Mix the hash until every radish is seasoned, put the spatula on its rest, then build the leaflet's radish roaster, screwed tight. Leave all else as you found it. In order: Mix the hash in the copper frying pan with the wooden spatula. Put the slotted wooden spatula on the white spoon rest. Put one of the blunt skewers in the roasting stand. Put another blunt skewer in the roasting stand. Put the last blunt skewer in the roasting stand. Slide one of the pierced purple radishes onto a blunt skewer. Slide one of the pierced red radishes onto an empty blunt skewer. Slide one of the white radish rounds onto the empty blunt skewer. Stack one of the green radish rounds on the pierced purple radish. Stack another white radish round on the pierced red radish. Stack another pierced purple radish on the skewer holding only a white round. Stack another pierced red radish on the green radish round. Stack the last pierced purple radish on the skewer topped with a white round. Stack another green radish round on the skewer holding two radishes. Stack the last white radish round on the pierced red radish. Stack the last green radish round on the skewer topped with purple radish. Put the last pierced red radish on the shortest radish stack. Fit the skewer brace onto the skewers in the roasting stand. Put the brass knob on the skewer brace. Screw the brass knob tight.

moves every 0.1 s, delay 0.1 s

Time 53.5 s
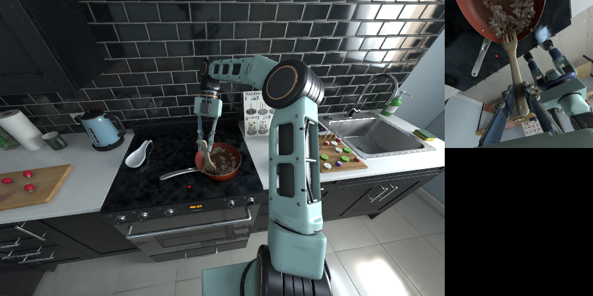C542 R481603364490585449598500479023e533531324

hold
hold
hold
hold
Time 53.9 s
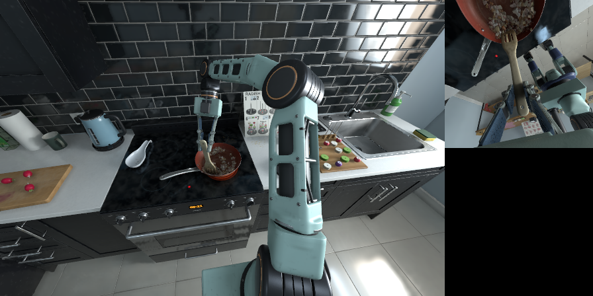C542 R481603364490585449598500480023e533531325

hold
hold
hold
hold
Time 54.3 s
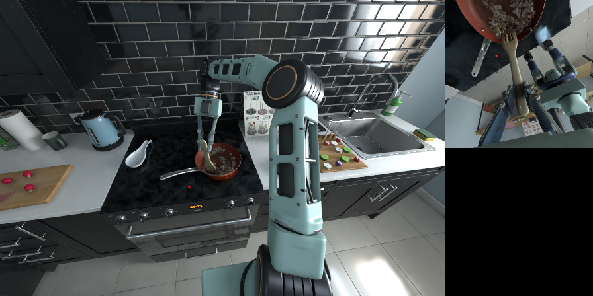C542 R481603364490585449598500480023e533531325

hold
hold
hold
hold
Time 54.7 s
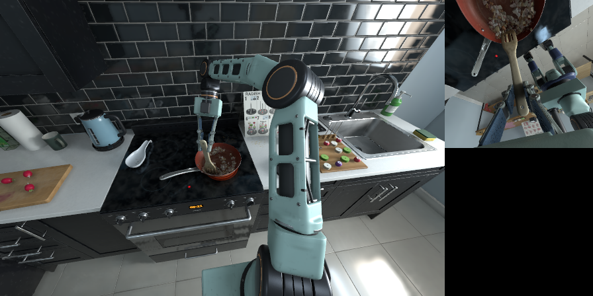C542 R481603364490585449598500480023e533531325

hold
hold
hold
hold
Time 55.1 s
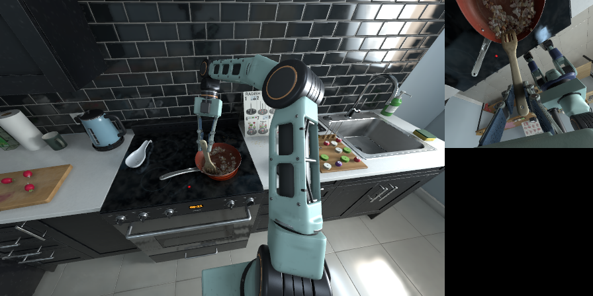C542 R481603364490585449598500480023e533531325

hold
hold
hold
hold
